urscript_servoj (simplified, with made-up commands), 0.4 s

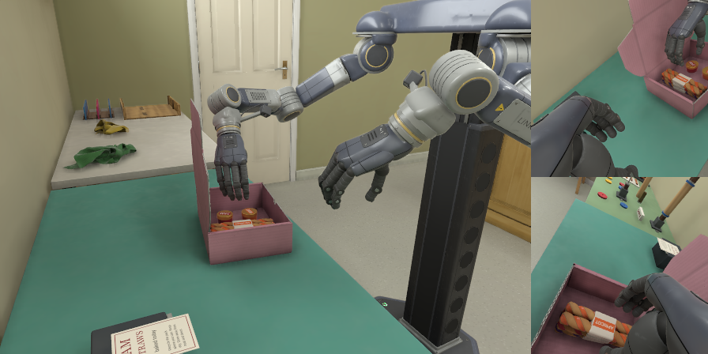R joints 28 61 -63 63 83 -74 -43, 568 -81 131, -11 7 -99, 37 93 2, 54, tips 15 12 124, 21 81 126, 4 81 126, -13 82 122, -28 82 109. L joints 64 63 -62 93 82 -80 -5, 505 254 235, -11 -25 -96, -88 47 -2, 46, tips 15 -16 124, 21 -78 125, 4 -77 125, -12 -78 121, -28 -80 110. Torso joints 593. Base. Camera 891 715 485, -41 -84 -35, -90 44 0
right: servoj([0.4885, 1.0676, -1.1003, 1.1011, 1.4516, -1.2933, -0.7501])
right: rq_move(111)
right: set_thumb([0.015, 0.012, 0.124])
right: set_index([0.021, 0.081, 0.126])
right: set_middle([0.004, 0.081, 0.126])
right: set_ring([-0.013, 0.082, 0.122])
right: set_little([-0.028, 0.082, 0.109])
left: servoj([1.1228, 1.1058, -1.0868, 1.6172, 1.4327, -1.3996, -0.0865])
left: rq_move(133)
left: set_thumb([0.015, -0.016, 0.124])
left: set_index([0.021, -0.078, 0.125])
left: set_middle([0.004, -0.077, 0.125])
left: set_ring([-0.012, -0.078, 0.121])
left: set_little([-0.028, -0.080, 0.110])
set_torso([0.593])
set_base([0.000, 0.000, 0.0000])

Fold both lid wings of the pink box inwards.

right: servoj([0.6928, 1.0269, -1.0865, 1.3390, 1.3936, -1.3036, -0.4280])
right: rq_move(109)
right: set_index([0.021, 0.081, 0.125])
right: set_middle([0.004, 0.082, 0.125])
right: set_ring([-0.013, 0.083, 0.122])
right: set_little([-0.028, 0.085, 0.109])
left: servoj([0.8558, 1.1714, -1.0308, 1.3731, 1.4617, -1.2948, 0.0849])
left: set_thumb([0.015, -0.017, 0.124])
left: set_index([0.021, -0.078, 0.126])
set_torso([0.592])
set_base([0.000, 0.000, 0.0001])
